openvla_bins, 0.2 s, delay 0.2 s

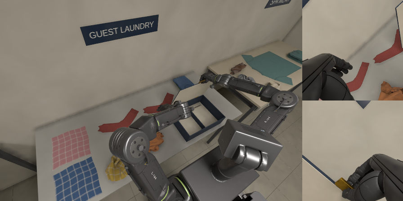R 384 -147 1047, -21 33 92, -42 -88 22, 2, tips 13 29 105, 17 44 105, 3 45 105, -10 45 102, -23 45 92. L 90 86 796, -5 64 77, 49 69 -54, 81, tips 13 10 103, 18 -89 104, 3 -90 105, -11 -90 102, -24 -88 86. Base. Camera 1116, 5 -64 -77

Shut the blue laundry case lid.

138 151 122 142 124 133 0 128 128 128 128 128 128 128 128 128 128 128 128 128 128 128 128 128 128 128 128 128 255 128 128 128 128 128 128 128 128 128 128 128 128 128 128 128 128 128 128
